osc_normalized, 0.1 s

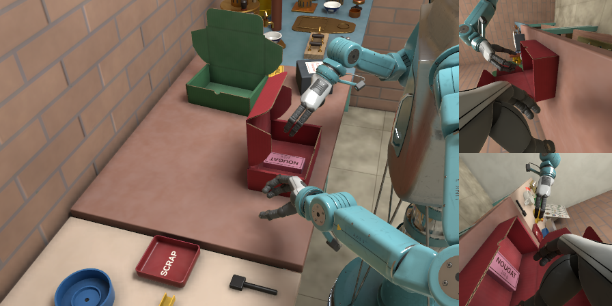R 390 -52 117, 41 7 -91, 21 96 17, 81, tips 15 -1 124, 21 95 125, 4 95 125. L 398 244 101, 80 1 -60, -6 100 -5, 50, tips 15 -14 124, 21 -79 126, 4 -79 125. Base. Camera 215 942 849, 28 -72 -64, -95 -32 -5

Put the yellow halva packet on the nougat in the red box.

[-0.033, -0.141, 0.026, 0.048, 0.013, -0.056, -0.69, 0.000, 0.000, 0.000, 0.000, 0.000, 0.000, 0.000, 0.000, 0.000, 0.000, 0.000, 0.000, 0.000, 0.000, 0.000, -0.04, 0.000, 0.000, 0.000, 0.000, 0.000, 0.000, 0.000, 0.000, 0.000, 0.000, 0.000, 0.000]
